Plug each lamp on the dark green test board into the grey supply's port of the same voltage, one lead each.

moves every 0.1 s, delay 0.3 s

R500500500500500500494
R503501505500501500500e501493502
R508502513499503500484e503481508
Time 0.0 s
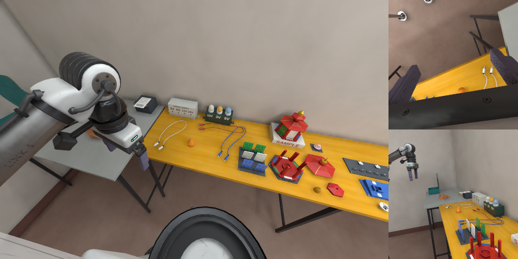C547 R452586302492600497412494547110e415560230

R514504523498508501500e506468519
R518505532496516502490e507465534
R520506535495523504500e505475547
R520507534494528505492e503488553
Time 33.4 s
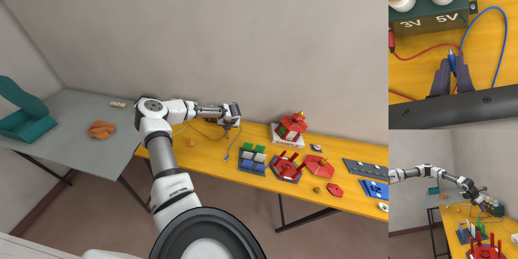C547 R545652398508587548598501483011e467571328

hold
R500500500
R500500501
R501500503497500500500
R501500505494500501500
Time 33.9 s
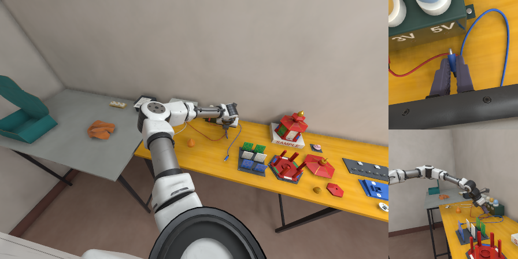C547 R547656402512588547596501473011e468574329

R501499507491501503500
R502499507490501503500
R502499507493500502500
R502500507496500501500
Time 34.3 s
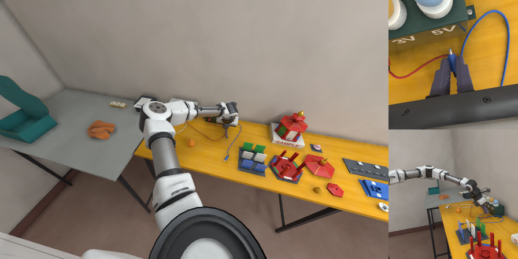C547 R547656403512589543596500473011e470574330

R502500507
R502500507
R502500506
R502500506
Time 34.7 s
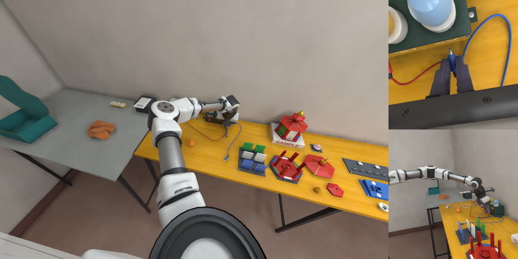C547 R547656406509594534596500473011e475575332

R502499507
R502500509
R503500510
R503500511e506498501
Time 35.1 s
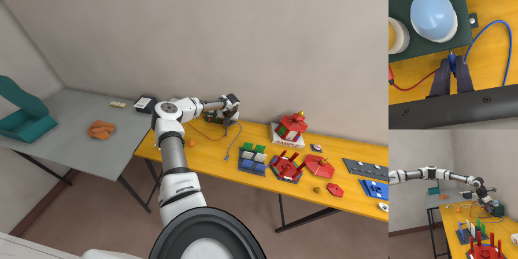C547 R548656408509594533596500472011e478576332

hold
hold
hold
R501500505
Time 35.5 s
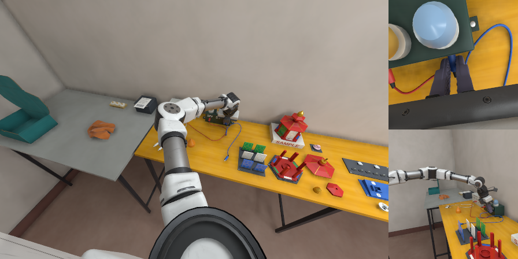C547 R549656410509594532596500472011e480577333

R501500502
R500500500
R500500499
hold
R500499499
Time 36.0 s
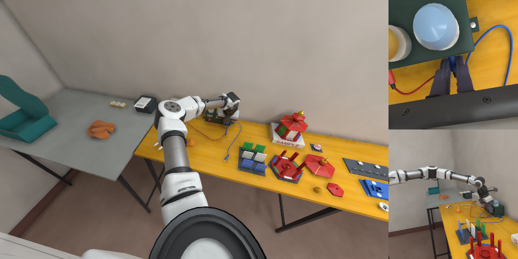C547 R549655410509594532596501472011e480576333

hold
hold
R500499499500500500511
R500499500
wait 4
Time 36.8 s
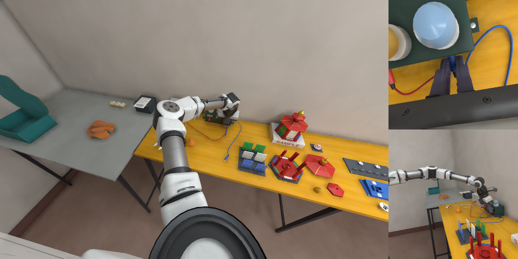C547 R549655410509594533596500472011e479575333

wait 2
R499491495
R498483490500497500500
R497478481500488500500
R497481474500478500503
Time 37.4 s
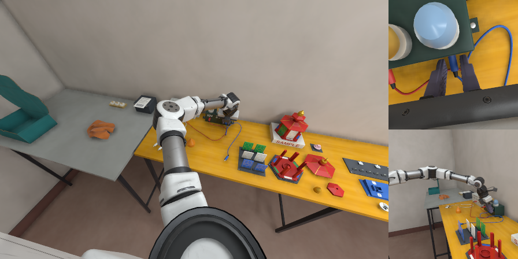C547 R549655410509594533596500472022e479575333

R498488473500471500500e503479499
R499495476500467500500e509485501
R499499480500466500500e514490503
R499500481500465500500e516496504
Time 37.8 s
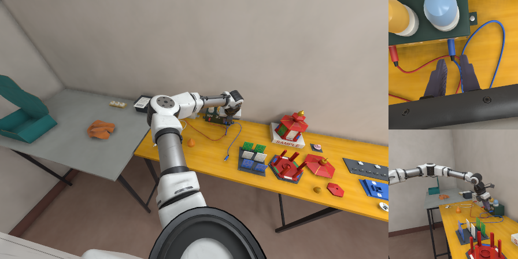C547 R548647403504594535599500488022e475569331

R499500482500465501500e517498504
R499501482500466501500e517500504
R499501483500466500500e517500504
R499500482500466500503e515500503
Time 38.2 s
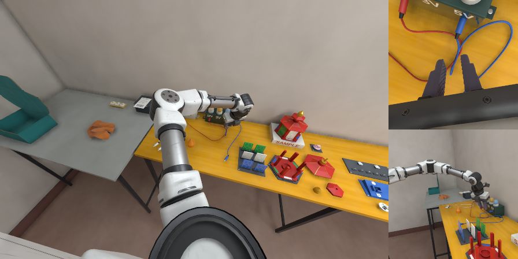C547 R547647395490593534596500528025e480565332

R499500482500465500500e514503503
R499500482500465501500e514505503
R499501482500466501500e513505503
R499501483500466501500e510505502
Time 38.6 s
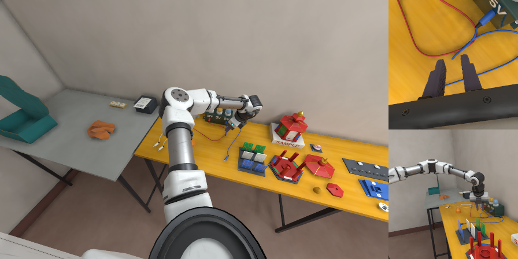C547 R547647387473593524567500574025e486565333

R499501483500466500500e507506502
R499501482500466500500e503506501
R499501482499466501500e503506501
R499502482499466501500e501507501
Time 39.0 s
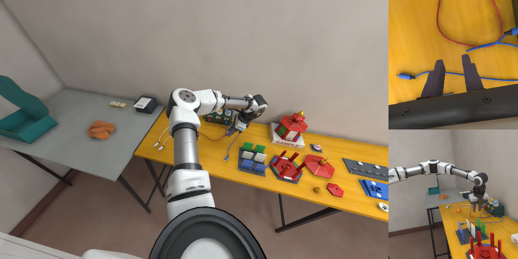C547 R546647379464593509524500597028e491566334

R500502483500466500500e496505500
R499503483500466500500e493506500
R499504482499466500500e489507499
R498506480499466501500e486506498
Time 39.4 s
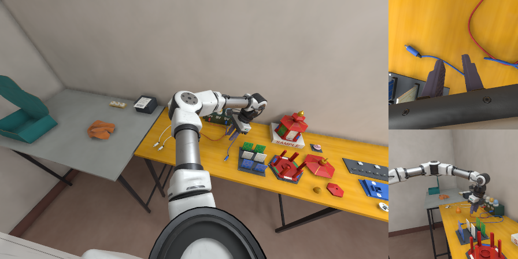C547 R546647372463593491476500597028e492569335

R497509478500467501500
R496512476500470501500
R496514478499480500500
R496514483499489500500
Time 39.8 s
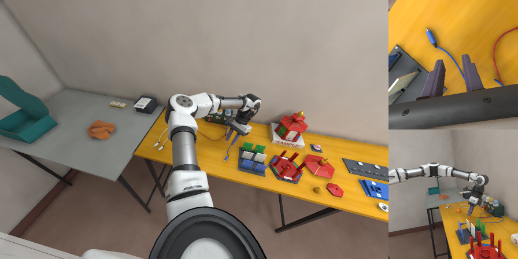C547 R546649366471593476438501579028e488572334

R497509491
hold
hold
hold
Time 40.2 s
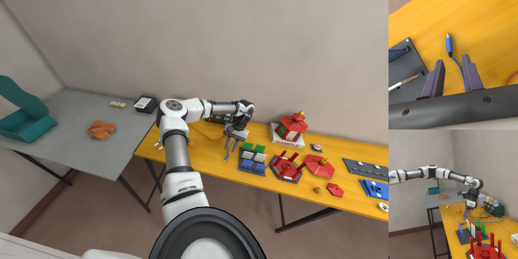C547 R544654356480592467415500552028e481575333

R498506496
R497511492500501499500
R495516488500502499500e495503499
R495516488500502500500e493504498
R496514491e497505499
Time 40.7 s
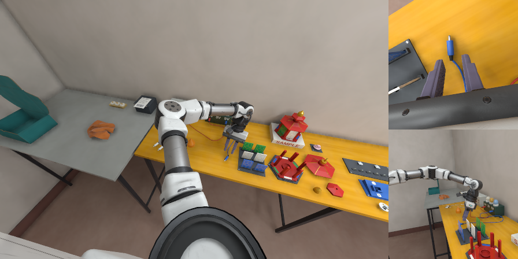C547 R544656355480592466414500550028e480576333

R497511495500501500500
hold
hold
hold
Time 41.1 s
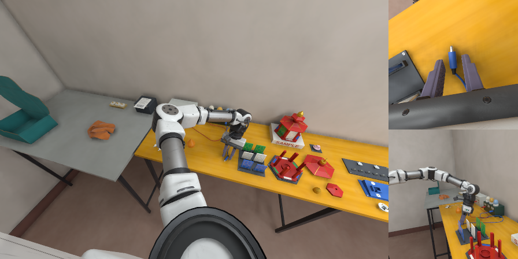C547 R542663350480592467415500552028e477578332

R499502499500500500473
hold
hold
hold
hold
